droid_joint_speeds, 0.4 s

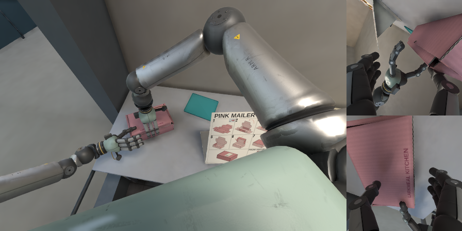R joints 99 6 -123 95 -57 4 -5, 498 -6 116, 5 0 -100, -100 -6 -5, 108, tips 0 -63 145, 23 62 147, 0 63 147, -23 63 147. L joints 56 54 -115 97 26 37 -5, 449 72 134, 19 -98 -7, 84 20 -50, 109, tips 0 64 145, 23 -62 147, 0 -62 147, -23 -63 147. Torso joints 799. Base. Head -17 56. Camera 123 -19 733, 53 -17 -83, -30 -96 0

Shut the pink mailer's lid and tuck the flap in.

[0.05, 0.03, 0.04, 0.09, -0.04, 0.01, 0.05, 0.13, 0.000, 0.000, 0.000, 0.000, 0.000, 0.000, 0.000, 0.000, 0.000, 0.000, 0.000, 0.000, -0.10, -0.08, 0.02, -0.13, 0.05, 0.05, -0.01, 0.13, 0.000, 0.000, 0.000, 0.000, 0.000, 0.000, 0.000, 0.000, 0.000, 0.000, 0.000, 0.000, 0.000, 0.000, 0.000, 0.000, 0.00, 0.00]
